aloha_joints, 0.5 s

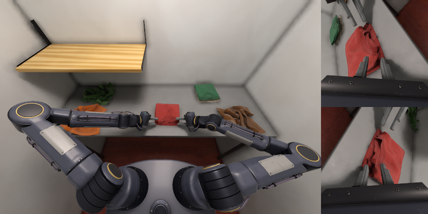R joints 74 69 78 131 -88 33 -78, 411 -122 847, 40 67 -62, 58 34 74, 28. L joints 44 51 53 131 -124 10 -27, 410 36 847, 34 -70 -62, -55 39 -74, 28. Torso joints 462. Base. Head 0 52. Camera 48 0 1469, 61 0 -79, 0 -100 0
[0.774, 0.894, 0.923, 2.278, -2.157, 0.172, -0.473, 0.26, 1.296, 1.212, 1.357, 2.285, -1.541, 0.571, -1.361, 0.26, 0.462, 0.000, 0.000, 0.000, 0.000, 0.908]

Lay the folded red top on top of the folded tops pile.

[0.838, 0.879, 1.062, 2.330, -2.058, 0.319, -0.262, 0.28, 1.303, 1.122, 1.410, 2.328, -1.593, 0.589, -0.970, 0.28, 0.463, 0.000, 0.000, 0.000, 0.002, 0.906]
